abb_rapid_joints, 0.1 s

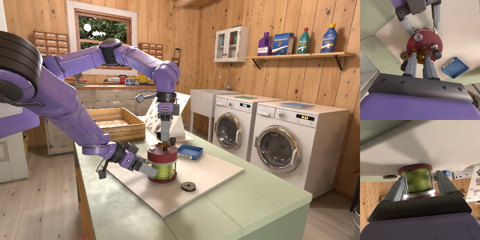R joints 100 -14 50 89 10 52 -76, 492 203 51, 66 49 -56, -60 80 0, 79. L joints 119 38 53 90 88 87 -157, 551 209 170, 0 0 -100, -12 99 0, 20. Torso joints 684. Base. Camera 651 -467 394, -7 97 -23, 100 8 4
T_ROB_R: MoveAbsJ [99.7,-14.0,49.5,89.0,9.8,52.5,-76.4], vmax, fine, tool0;
T_ROB_R: g_MoveTo 79.4;
T_ROB_L: MoveAbsJ [119.0,37.9,53.4,90.3,88.2,87.2,-157.2], vmax, fine, tool0;
T_ROB_L: g_MoveTo 20.4;
Set_torso [684.3];
Set_base [0.0,0.0,0.0];

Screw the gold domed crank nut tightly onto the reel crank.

T_ROB_R: MoveAbsJ [99.8,-14.0,49.5,89.1,9.7,52.7,-76.4], vmax, fine, tool0;
T_ROB_R: g_MoveTo 70.1;
T_ROB_L: MoveAbsJ [118.8,37.7,53.2,90.2,88.2,87.2,-160.7], vmax, fine, tool0;
T_ROB_L: g_MoveTo 34.7;
Set_base [0.2,0.0,0.0];
